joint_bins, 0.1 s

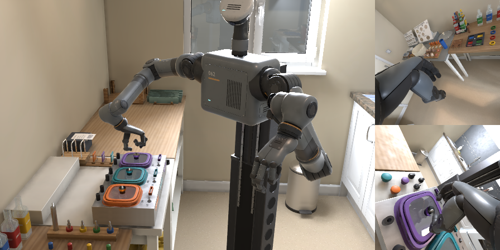R joints -13 78 -10 120 102 -99 -140, 283 -378 1007, 2 17 -98, -96 29 3, 23, tips 17 19 108, 26 73 109, 6 44 75, -13 40 66. L joints 6 37 29 130 46 -107 7, 455 436 1239, 0 -1 -100, -100 -1 0, 36, tips 17 -20 124, 26 -73 124, 6 -73 124, -13 -40 67. Torso joints 843. Base. Camera 1254 956 1767, -65 -67 -36, -72 69 1

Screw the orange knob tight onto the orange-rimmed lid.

115 135 140 130 133 130 123 60 128 128 128 128 128 128 128 128 128 128 128 128 128 128 128 128 128 128 128 97 128 128 128 128 128 128 128 128 128 128 128 128 128 128 128 128
